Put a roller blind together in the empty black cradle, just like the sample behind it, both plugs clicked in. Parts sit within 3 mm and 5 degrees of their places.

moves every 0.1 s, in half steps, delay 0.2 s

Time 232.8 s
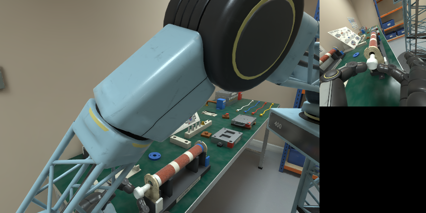C517 R483596352557520580569542441023t500474658i530595676m500521660r470595676e517494307

R514498511
R513500509
R514500511
R516500515
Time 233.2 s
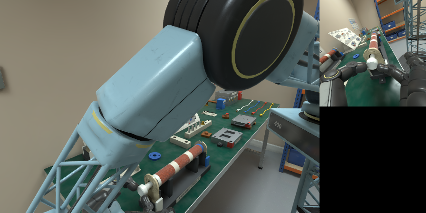C517 R486596354557519580569542441023t500474658i530595676m500521660r470595676e517492307

R516500517e504490498
R516500517e505488497
R516500517e504490498
R518500520
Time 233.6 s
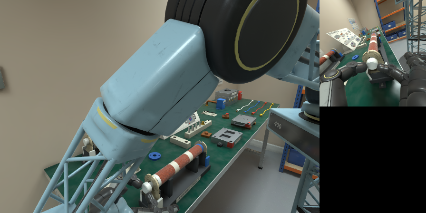C517 R488596357557519580569542441024t500473658i530595676m500521660r470595676e518490307

R521498521
R516498515
R509500509
R504500505
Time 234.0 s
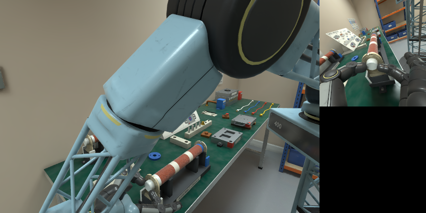C517 R491596359557519580569542441024t500473658i530595676m500521660r470595676e519489307

R500500500
R497500497
R497500497
hold
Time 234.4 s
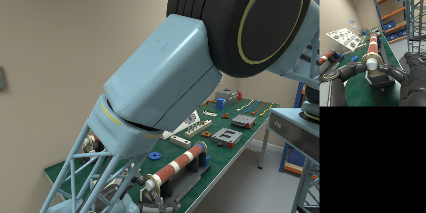C517 R490596359557519580569542441024t500474658i530595676m500521660r470595676e518489307

hold
R500500500t500505498m500492497
Rt500500499m500499500
R495500494t500499500m500501500
R487498486
R477492473t500498500m500502500
R468482464t500496500i500512494m500505500r500512494
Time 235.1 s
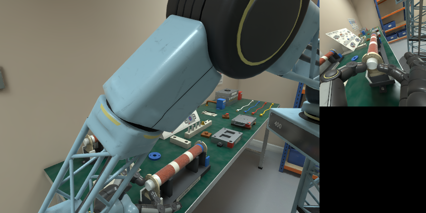C517 R489596357557519580569542441024t500474658i530595676m500521661r470595676e518490307

R465462461t500494500i500519489m500508500r500517491
R465442463t500491501i500519489m500510500r500520487
R472424469t500490504i500516489m500511502r500515489
R479418474t500489509i500511491m500511507r500513490
